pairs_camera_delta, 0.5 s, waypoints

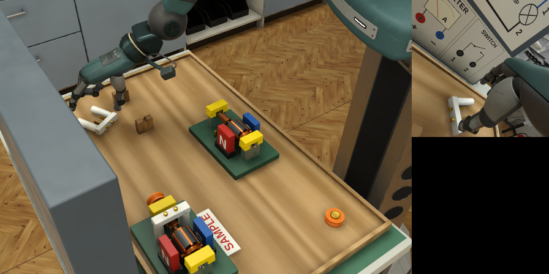R -231 -65 937, -30 70 65, -89 3 -45, 54, tips 15 0 124, 15 94 126, 6 44 74. Base. Camera 665, -1 -73 -69

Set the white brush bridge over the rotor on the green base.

position x=+11 y=-1 z=+0 rotation rx=+24.5 ry=-19.7 rz=-9.5 grip=+1 thumb thumb_x=+0 thumb_y=+0 thumb_z=+0 index index_x=+0 index_y=+1 index_z=+0 middle middle_x=+0 middle_y=+0 middle_z=+0 | base forward=+0 left=+0 turn_left=+0.0
